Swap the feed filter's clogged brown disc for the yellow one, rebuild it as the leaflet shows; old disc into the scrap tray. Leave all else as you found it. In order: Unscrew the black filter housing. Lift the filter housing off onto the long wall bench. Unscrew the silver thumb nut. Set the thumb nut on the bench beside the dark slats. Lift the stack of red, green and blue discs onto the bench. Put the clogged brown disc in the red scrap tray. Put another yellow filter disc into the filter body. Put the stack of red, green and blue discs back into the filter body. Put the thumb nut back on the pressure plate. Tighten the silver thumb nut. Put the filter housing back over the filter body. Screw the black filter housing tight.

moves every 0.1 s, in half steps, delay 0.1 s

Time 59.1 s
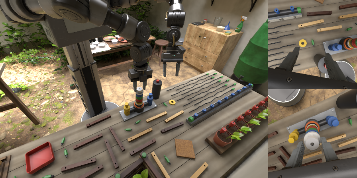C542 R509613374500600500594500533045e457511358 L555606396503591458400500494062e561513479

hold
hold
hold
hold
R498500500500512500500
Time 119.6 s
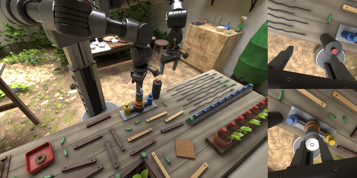C542 R508614374500600500456500410029e456522354 L554609412500600500412500453089e557511466

R500500498500618500500e500502498
R500500498500620500500e500498500
R500500498500620500500e502496499
R499500498500620500500e499500498
R499500498500620500500e499500498
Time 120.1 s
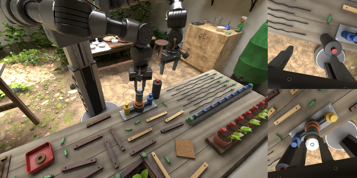C542 R509614374500600500400500499029e456522354 L554609412500600500412500453089e557511466

R499500498500620500500e498498501
R499500498500620500500e500498498
R499500498500618500500e500500498
R499500498500620500500e500498500
R499500498500620500500e500496498
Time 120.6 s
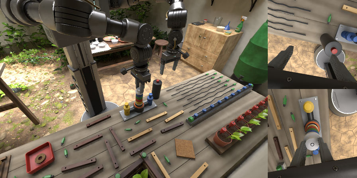C542 R509614374500600500455500589029e456522354 L554609412500600500412500453089e557511466

R498500500500610500500e500500498
R498500500500568500500
R498500500500526500500
hold
hold
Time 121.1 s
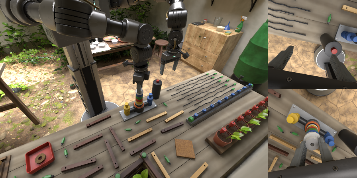C542 R509614374500600500529500596029e456522354 L554609412500600500412500453089e557511466

R498500500500498500514
R498500500500498500511
hold
hold
R500500500500492500500
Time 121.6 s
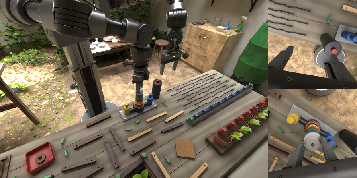C542 R508614374500600500529500596040e455523353 L554609412500600500412500453089e557511466

R500500500500452500500
R500500500500406500500
R500498500500384500500e504466509
R500498502500380500500
R500498500500382500500
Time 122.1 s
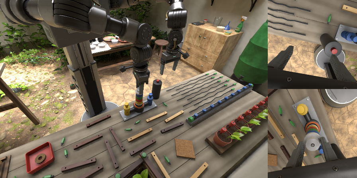C542 R508614374500600500461500592040e456519355 L554610412500600500412500453089e557511466

R500498500500382500500
R500500500500380500500e503486507
R500500500500380500500e500498500
R500500500500382500500e499500498
R500500500500380500500e499500498
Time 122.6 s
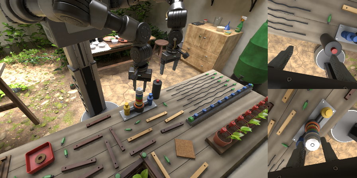C542 R509614374500600500400500506040e457514357 L554609412500600500412500453089e557511466

R500500500500380500500e499500498
R500500500500382500500e499502498
R498500500500382500500e499500498
R500500500500382500500e499498498
R500500500500382500500e499498498
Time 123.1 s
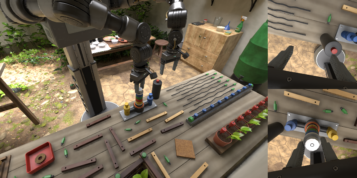C542 R508614374500600500450500413040e457514357 L554609412500600500412500453089e557511466

R500500502500380500500e499500498
R500500500500382500500e499500498
R500500500500382500500e500498500
R500500500500380500500e500498500
R500498500500380500500e499500498
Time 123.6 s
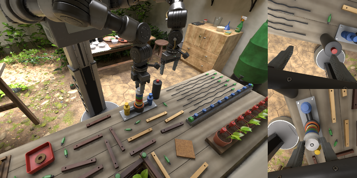C542 R509614374500600500556500417040e457514357 L554609412500600500412500453089e557511466

R498500500500382500500e500502500
R498500500500380500500e500498500
R500500500500380500500e501498502
R500498500500388500492
R500500502500432500500
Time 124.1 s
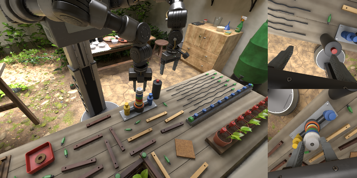C542 R509614374500600500599500512040e457513357 L554609412500600500412500453089e557511466

R500498500500474500500
R500500500500496500492
R500500500500500500492
hold
R500500500500510500500
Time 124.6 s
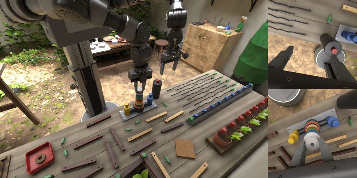C542 R508614374500600500594500533030e457511358 L554609412500600500412500453089e557511466

R500500500500550500492
R500500500500594500500
R500500500500614500500
R500500500500620500500
R500500500500620500500
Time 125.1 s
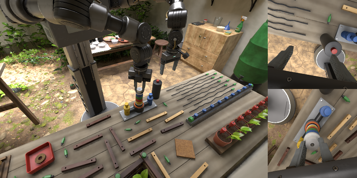C542 R508614374500600500594500465030e457516356 L554609412500600500412500453089e557511466

R500500500500618498500
R500500500500618498500e494520490
R500500500500620500500e499510494
R500500500500620500500e500506498
R500500500500618500500e500500498
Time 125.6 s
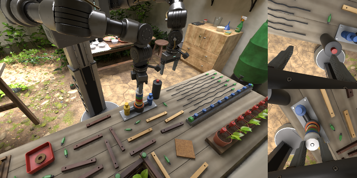C542 R508614374500600500510500401030e456522354 L554610412500600500412500453089e557512466

R500500498500618500500e502496499
R500500498500618500500e500500502
R500500498500620500500e500500500
R498500500500618500500e500496498
R498500500500620500500e500498498
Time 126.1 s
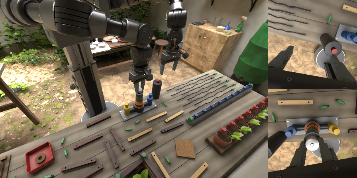C542 R509614374500600500415500447030e456522354 L554609412500600500412500453089e557511466

R498500500500620500500e500500498
R498500500500620500500e498498501
R500500500500620500500e500504500
R500500500500618500500e500506498
R500500500500620500500e502496500
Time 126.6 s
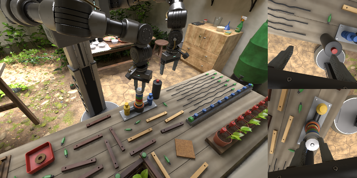C542 R509614374500600500415500553030e456522354 L554609412500600500412500453089e557511466

R500500500500618500500e502498500
R500500500500620500500e500502500
R500500498500620500500e500502500
R500500498500610500500e500508498
R499500498500570500500
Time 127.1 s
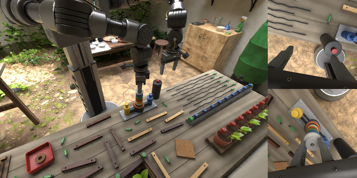C542 R509614374500600500508500600030e456523354 L554609412500600500412500453089e557511466

R498500500500526500515
R498500500500504500511
hold
hold
R500500500500492500500
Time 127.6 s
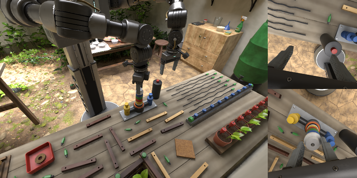C542 R508614374500600500529500596040e455524353 L554609412500600500412500453089e557511466

R500500500500450500500
R500500500500406500500e504472509
R500500502500384500500
R500498502500382500500
R500498500500382500500
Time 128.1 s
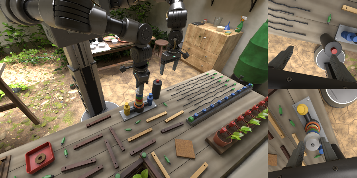C542 R508614374500600500461500592040e456519355 L554609412500600500412500453089e557511466

R500500500500380500500
R500500500500380500500
R500500500500380500500e501490504
R498498500500382500500e499502498
R498500500500382500500e499508496
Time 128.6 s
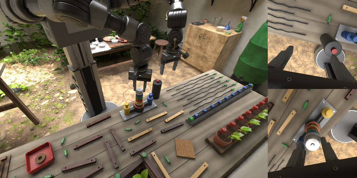C542 R509614374500600500400500506040e457514357 L554609412500600500412500453089e557511466

R500500498500380500500
R500500498500382500500e500498500
R500500502500382500500e499504498
R500500502500380500500e499502498
R500498500500380500500e499500498
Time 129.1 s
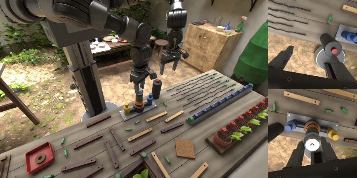C542 R509614374500600500450500413040e457514357 L554609412500600500412500453089e557511466

R498498500500380500500e500498500
R498500500500380500500e500500500
R500500500500382500500e500500500
R500500500500382500500e500500500
R500500500500382500500e500500500
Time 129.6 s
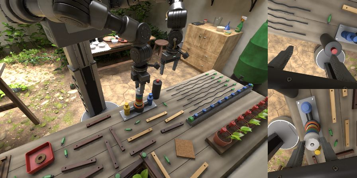C542 R508614374500600500556500417040e457514357 L554609412500600500412500453089e557511466

R500500500500382500500e500500500
R500500500500380500500e500500500
R500500500500382500500
R498500500500390500500
R498498500500428500500
